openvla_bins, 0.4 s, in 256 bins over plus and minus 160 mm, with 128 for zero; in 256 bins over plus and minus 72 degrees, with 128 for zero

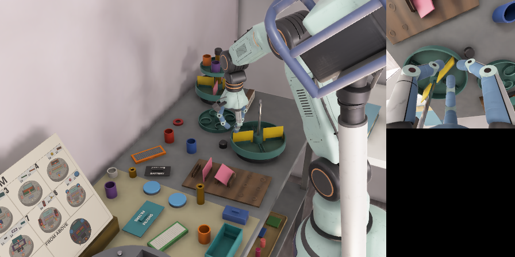R 143 -10 1560, 5 83 55, -26 -52 81, 27, tips 0 -21 147, 18 11 146, -18 11 147. Base. Camera 1025, -3 -81 -58

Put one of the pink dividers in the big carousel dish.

105 150 110 128 105 114 49 128 128 128 128 128 128 128 128 128 128 128 128
